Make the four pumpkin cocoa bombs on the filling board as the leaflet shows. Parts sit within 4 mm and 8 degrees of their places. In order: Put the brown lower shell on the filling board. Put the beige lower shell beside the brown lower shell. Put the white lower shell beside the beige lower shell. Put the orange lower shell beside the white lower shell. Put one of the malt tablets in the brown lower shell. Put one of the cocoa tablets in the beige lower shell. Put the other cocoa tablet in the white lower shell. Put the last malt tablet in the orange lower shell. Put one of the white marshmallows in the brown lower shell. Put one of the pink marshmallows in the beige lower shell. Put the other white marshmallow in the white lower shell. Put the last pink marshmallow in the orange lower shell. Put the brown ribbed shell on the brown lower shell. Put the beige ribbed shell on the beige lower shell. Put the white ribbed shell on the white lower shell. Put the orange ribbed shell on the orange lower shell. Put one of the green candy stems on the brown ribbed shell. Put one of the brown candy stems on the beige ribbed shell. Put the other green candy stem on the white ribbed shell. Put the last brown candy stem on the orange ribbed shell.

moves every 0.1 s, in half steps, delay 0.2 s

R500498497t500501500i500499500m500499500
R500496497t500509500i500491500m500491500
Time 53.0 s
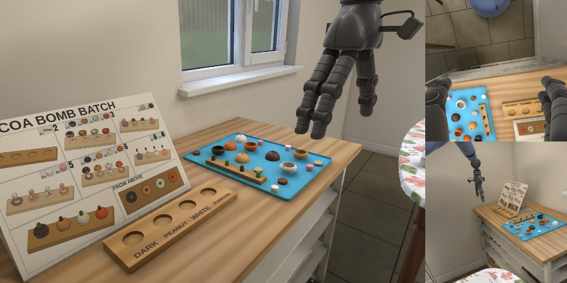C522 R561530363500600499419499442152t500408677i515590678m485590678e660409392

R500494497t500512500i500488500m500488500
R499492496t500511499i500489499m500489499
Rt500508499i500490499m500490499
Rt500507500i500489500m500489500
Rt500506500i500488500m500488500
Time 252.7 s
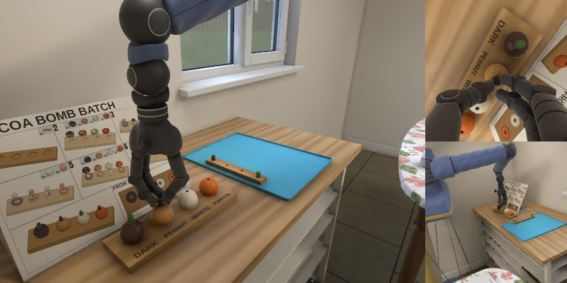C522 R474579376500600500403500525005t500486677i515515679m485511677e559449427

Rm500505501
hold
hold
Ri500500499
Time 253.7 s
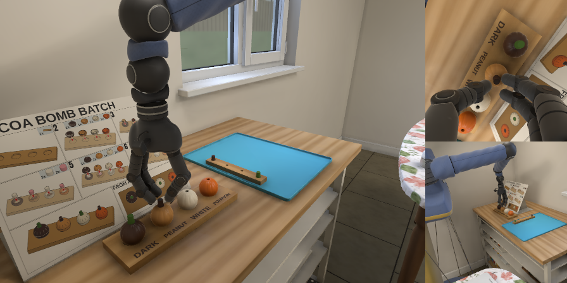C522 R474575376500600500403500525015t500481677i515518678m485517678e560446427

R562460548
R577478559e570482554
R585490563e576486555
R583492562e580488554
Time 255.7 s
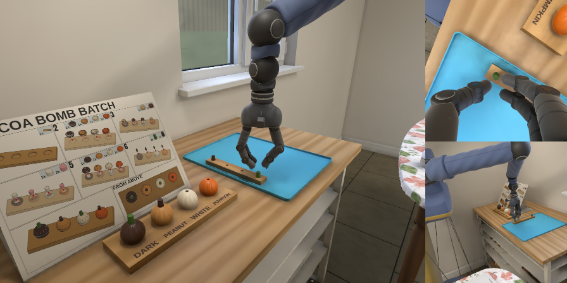C522 R537583425500600500403500525015t500481677i515518678m485517678e624445463

R499512498
R499526498
R499530498
R499522498t500504500i500497500m500495500e492514499
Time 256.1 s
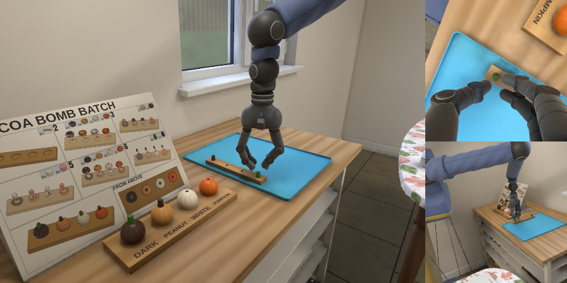C522 R537586425500600500403500525015t500481677i515518678m485517678e623447463

R500512497t500505500i500496500
R500502497t500505500i500496500m500494500
Rt500505500i500496500m500494500
Rt500505500i500496500m500494500
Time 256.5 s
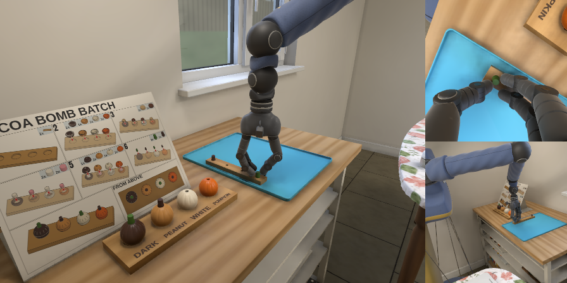C522 R536589425500600500403500525007t500485677i515515678m485513678e622449463

Rt500501500i500499500m500499500
Rt500501499m500500499
R500496497
R499482496t500503499i500498499m500499499
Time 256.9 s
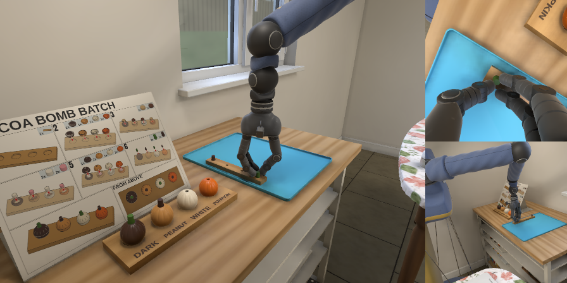C522 R537589425500600500403500525003t500486677i515514678m485509678e622449463

R499462496i500497499m500499500
R495434491
R488414484e501448492
R477408467e483444485
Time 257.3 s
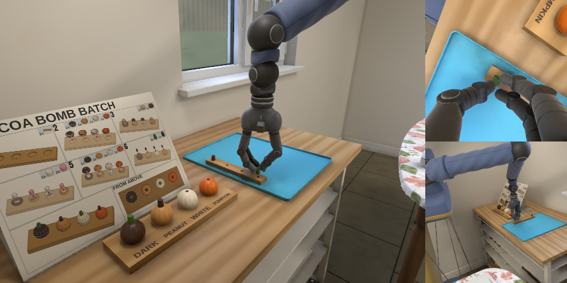C522 R536582425499600500403500525001t500488677i515514678m485509678e624444463

R466418450e468452482
R453446433e444472477
R441472421e422490472
R430490420e413504469
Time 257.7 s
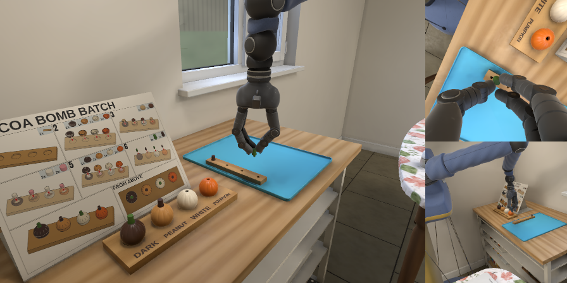C522 R530566415499600500403499525001t500488677i515514678m485508678e617433459

R424496425e410510466
R417498433e411512463
R411498445e414512461
R404498458e417514458
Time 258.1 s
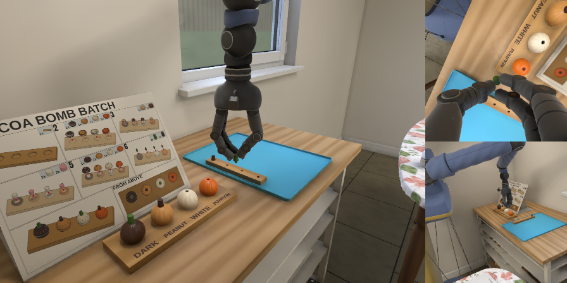C522 R511565398500600500403500525001t500488677i515514678m485508678e597434451

R401500468e420516456
R408506473e426518456
R423514476
R453520486
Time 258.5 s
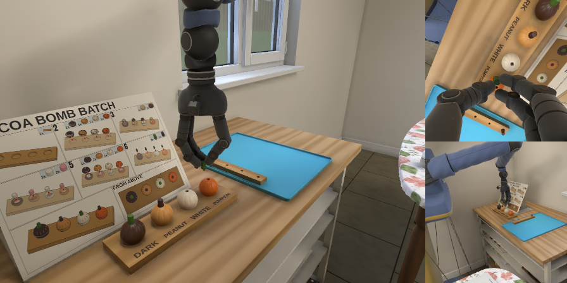C522 R493565392501600500403501525001t500488677i515514678m485508678e579436441

R482524494
R497514500
R502504499
hold
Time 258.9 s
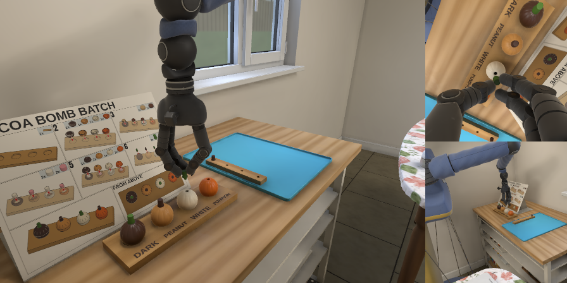C522 R487570391500600500403500525001t500488677i515514678m485508678e574440438

hold
R499514496
R502528496
R502534496
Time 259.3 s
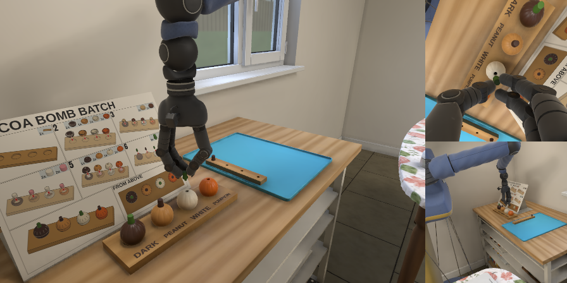C522 R487572390500600500403500525001t500488677i515514678m485508678e574441438

R500528497
R500522497e491512495
R500514497e495506496
R500506497e496508498
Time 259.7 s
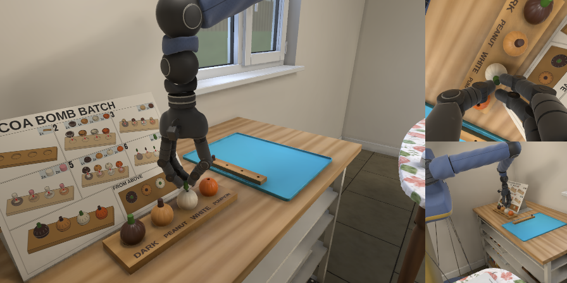C522 R487578390500600500403500525001t500488677i515514678m485508678e572445438

Re498510501
R499498498
hold
Rt500501500i500498500
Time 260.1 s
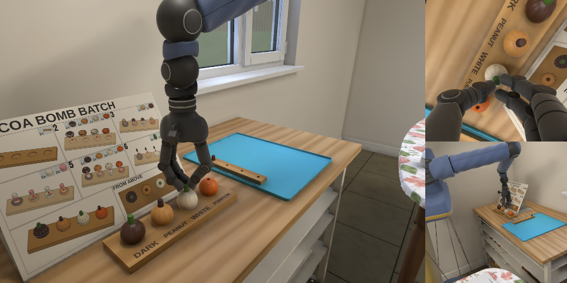C522 R487579390500600500403500525001t500488677i515514678m485508678e572446438

Rt500501500i500499500
Rt500499500i500501500m500501500
Rt500498500i500502500m500503500
Rt500496500i500504500m500504500
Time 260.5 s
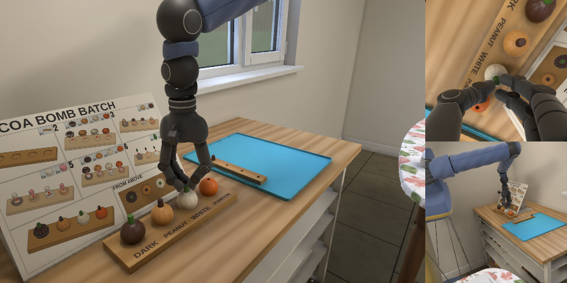C522 R487579390500600500403500525002t500487677i515515678m485509678e572446438

Rt500495500i500505500m500505500
Rt500495500m500507501
Ri500500499
Ri500499500
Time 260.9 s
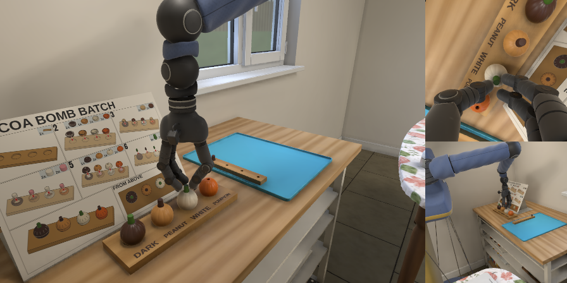C522 R487579390500600500403500525013t500482677i515520678m485515678e572446438

Rm500502500
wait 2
R500480497
R502462503
R516450523
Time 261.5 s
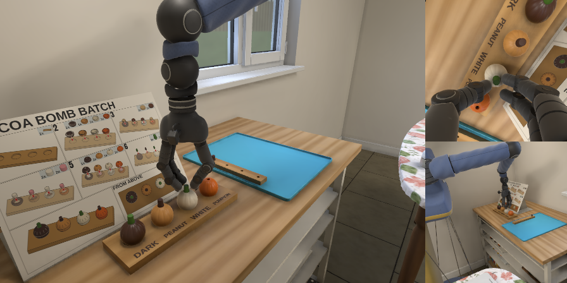C522 R487579390500600500403500525015t500481677i515518678m485518678e573445438

R530450545
R538464569e559470533
R541484585e559482533
R535494594e555494531
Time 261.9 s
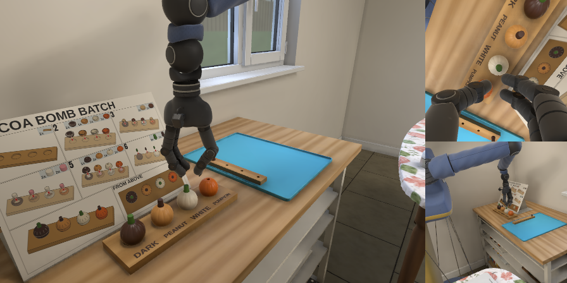C522 R493568400500600500403500525015t500481677i515518678m485518678e582438443

R528498598e550500529
R520498598e544502524
R517498601e538498519
R514500600e529502515
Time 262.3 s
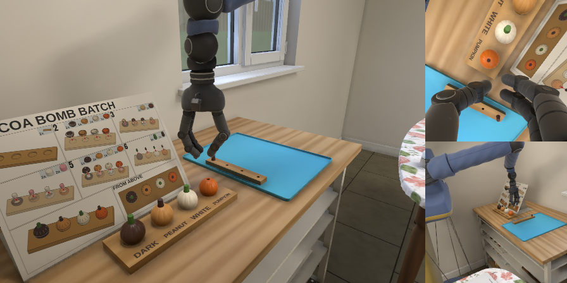C522 R499568421500600499403500525015t500481677i515518678m485518678e594437450

R512502600
R512514597
R510526591
R508544569
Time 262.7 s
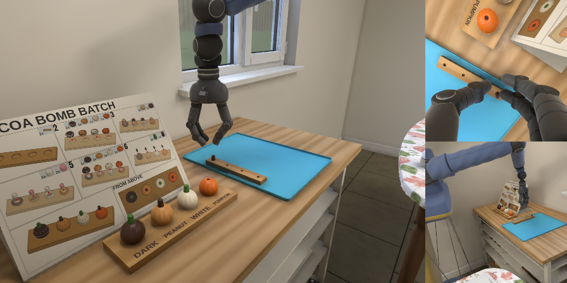C522 R502570444500600499403500525015t500481677i515518678m485518678e600438453

R506554546e492536503
R502548522
R500534503
R500516497503500500500
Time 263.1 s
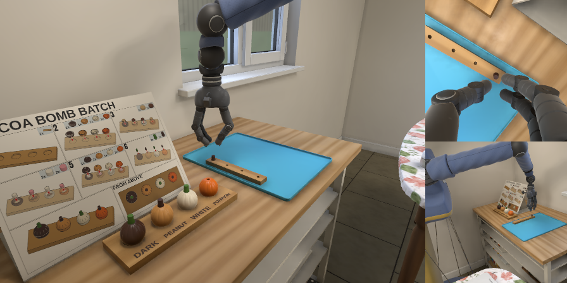C522 R503579455500600499403500525015t500481677i515518678m485518678e600444455

R500502497
hold
hold
R500512497
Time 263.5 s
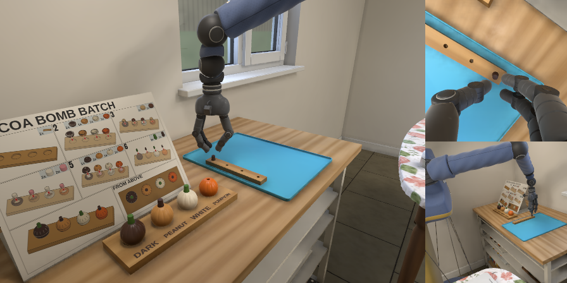C522 R503583455500600500403500525015t500481677i515518678m485518678e600446455

R500526497
R500530497
R499522496t500505500i500495500m500495500
R499512496t500506500i500494500
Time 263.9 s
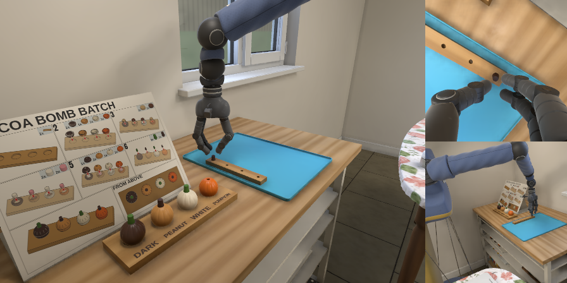C522 R503588455500600500403500525015t500481677i515518678m485518678e599449455

R500504497t500506500i500494500m500495500
Rt500506500i500494500m500494500
Rt500501500i500499500m500494500
Rt500500499i500499499m500494500
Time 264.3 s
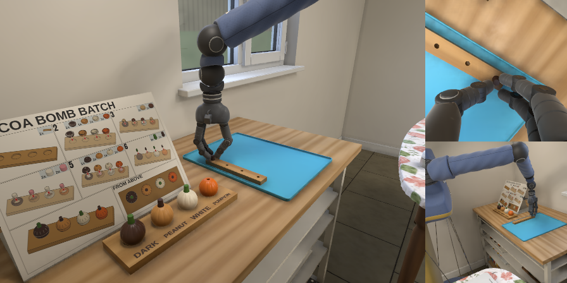C522 R503589455500600500403500525005t500486677i515514679m485513678e599451455

Rt500504498i500496498m500500499
R499496496
R499482496
R501462494m500501500
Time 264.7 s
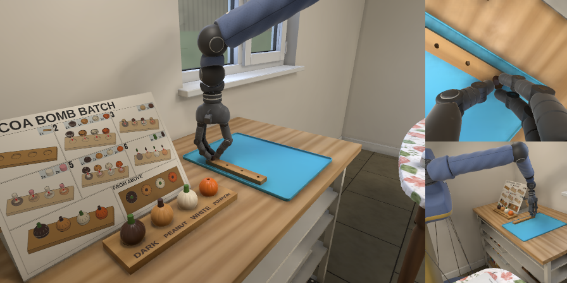C522 R503590455500600500403500525002t500487677i515513678m485508678e599451455

R500438487e502462496
R500420477e504452495
R497416457e502452493
R495426438e498460491
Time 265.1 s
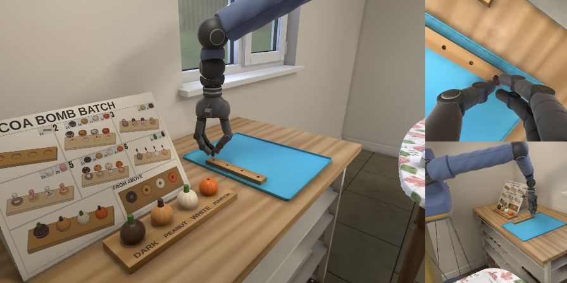C522 R503580454500600500403500525001t500488677i515513679m485510678e601443455

R493444419e489470489
R493462406e484484489
R491480401e475494487
R493492399e469504486
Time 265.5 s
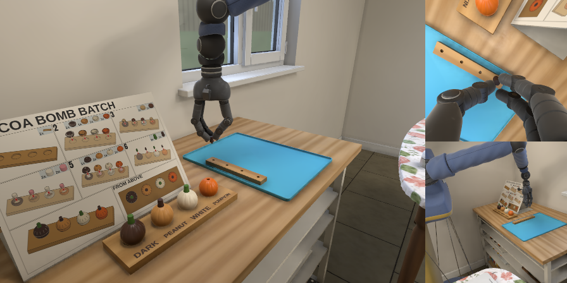C522 R502566440500600501403499525001t500488677i515513679m485510678e600435453

R494500398e466510486
R493502399e465510484
R493508407e465512484
R495510422
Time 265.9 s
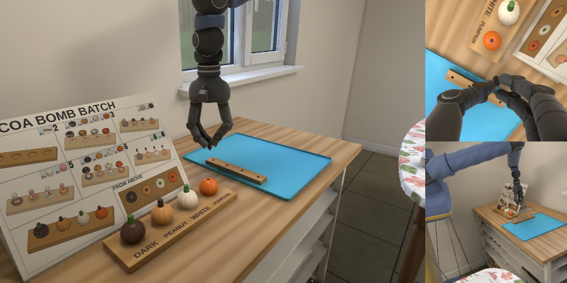C522 R501565418500600501403500525001t500488677i515513679m485510678e593435449

R496516450
R498522478
R499516493
R500504497
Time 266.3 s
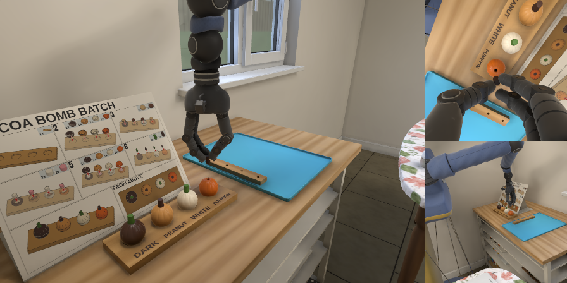C522 R500568405500600501403500525001t500488677i515513679m485510678e588438447

hold
hold
R499512496
R498526497
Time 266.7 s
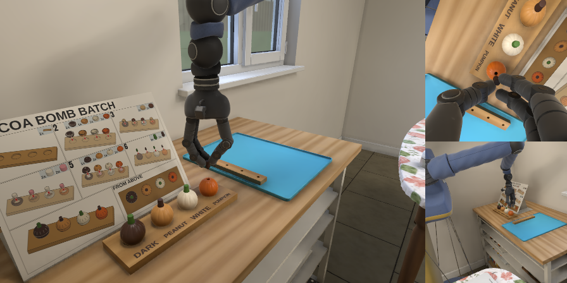C522 R500570405500600500403500525001t500488677i515513679m485510678e588438447

R499532498
R500530497e492520499
R500524497
R500514497
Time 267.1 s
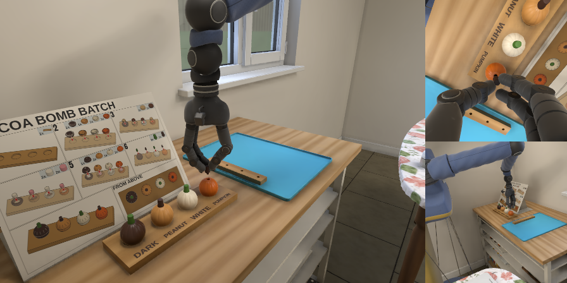C522 R500575405500600500403500525001t500488677i515513679m485510678e587443447

hold
hold
R499498498
hold
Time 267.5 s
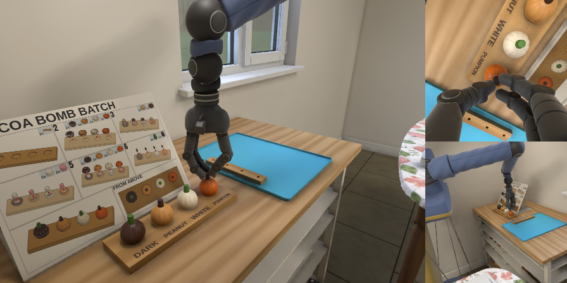C522 R500579405500600500403500525001t500488677i515513679m485510678e587444447

Rt500501500i500497499
Ri500499500
Rt500499500i500501500m500501500
Rt500498500i500502500m500503500
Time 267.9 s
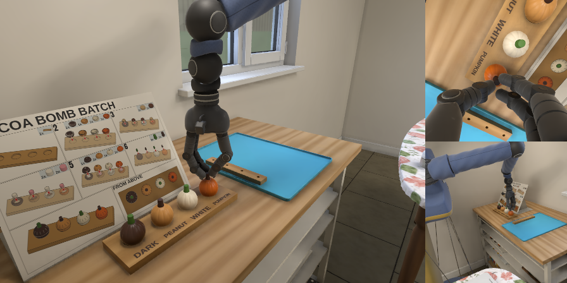C522 R500579405500600500403500525002t500488677i515514679m485510678e586444447

Rt500496500i500504500m500504500
Rt500496500i500505500m500505500
Rt500495499m500505500
Ri500501499m500504500
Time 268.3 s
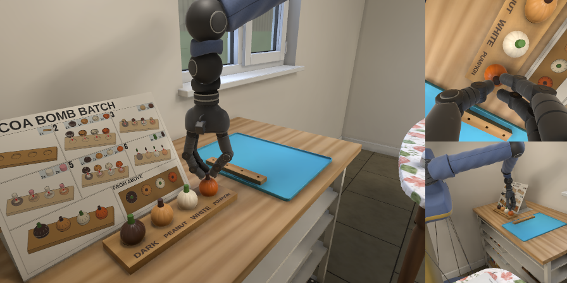C522 R500579405500600500403500525010t500484677i515518679m485514678e586444447

Rt500498500
hold
Rm500501500
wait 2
R500480497
R500458497t500496500i500504501m500505501
